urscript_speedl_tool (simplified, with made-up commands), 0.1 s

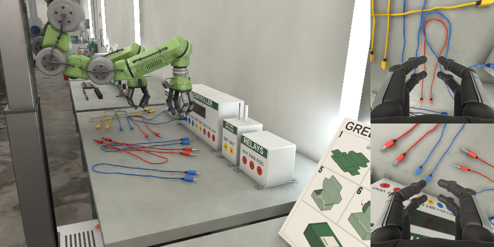R -20 329 1260, 0 100 1, -74 -1 68, 22, tips 18 -19 147, 18 19 147, -18 19 147, -18 -19 147. L -230 366 1527, 0 100 1, 89 -1 46, 22, tips 18 19 147, 18 -19 147, -18 -19 147, -18 19 147. Base. Camera 454, 0 29 96, 100 0 0

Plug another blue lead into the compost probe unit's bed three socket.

right: speedl(in_tool([0.134, -0.166, -0.041, 0.04, 0.05, -0.67]), a=5)
right: rq_move(209)
right: set_thumb([0.000, 0.000, 0.000])
right: set_index([0.000, 0.000, 0.000])
right: set_middle([0.000, 0.000, 0.000])
right: set_ring([0.000, 0.000, 0.000])
left: speedl(in_tool([-0.165, -0.136, 0.074, 0.01, 0.03, 0.51]), a=5)
left: rq_move(211)
left: set_thumb([0.000, 0.000, 0.000])
left: set_index([0.000, 0.000, 0.000])
left: set_middle([0.000, 0.000, 0.000])
left: set_ring([0.000, 0.000, 0.000])
set_base([0.000, 0.000, 0.00])
